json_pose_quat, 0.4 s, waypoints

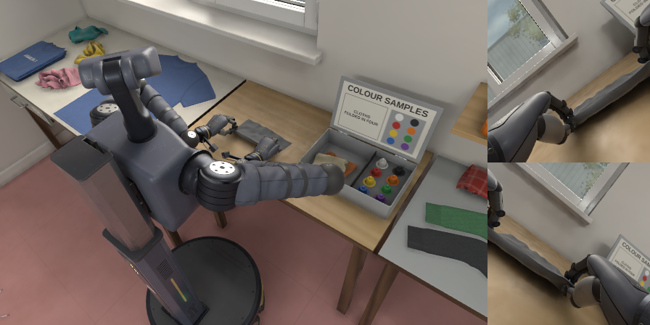R 477 -85 26, 60 3 -80, 80 1 60, 0, tips 16 42 122, 23 56 125, 6 55 124, -10 42 56, -22 42 51. L 487 122 24, 60 -8 -80, -79 7 -61, 0, tips 17 -44 122, 23 -57 124, 7 -56 124, -10 -43 56, -22 -42 51. Base. Camera -259 -649 1006, 47 47 -75, 61 -79 -11
{"right": {"position": [0.477, -0.085, 0.026], "rotation": [0.216, 0.664, 0.677, 0.232], "gripper": 0.000, "thumb": [0.016, 0.042, 0.122], "index": [0.023, 0.056, 0.125], "middle": [0.006, 0.055, 0.124], "ring": [-0.010, 0.042, 0.056], "little": [-0.022, 0.042, 0.051]}, "left": {"position": [0.487, 0.122, 0.024], "rotation": [0.206, -0.635, 0.703, -0.245], "gripper": 0.000, "thumb": [0.017, -0.044, 0.122], "index": [0.023, -0.057, 0.124], "middle": [0.007, -0.056, 0.124], "ring": [-0.010, -0.043, 0.056], "little": [-0.022, -0.042, 0.051]}, "base": [0.000, 0.000, 0.000]}

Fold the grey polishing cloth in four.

{"right": {"position": [0.464, -0.084, 0.022], "rotation": [0.194, 0.671, 0.685, 0.207], "thumb": [0.018, 0.058, 0.116], "index": [0.022, 0.049, 0.122], "middle": [0.006, 0.048, 0.120], "ring": [-0.010, 0.043, 0.056]}, "left": {"position": [0.472, 0.123, 0.020], "rotation": [0.184, -0.642, 0.711, -0.219], "thumb": [0.019, -0.065, 0.112], "index": [0.022, -0.046, 0.120], "middle": [0.006, -0.045, 0.119], "little": [-0.021, -0.041, 0.051]}}
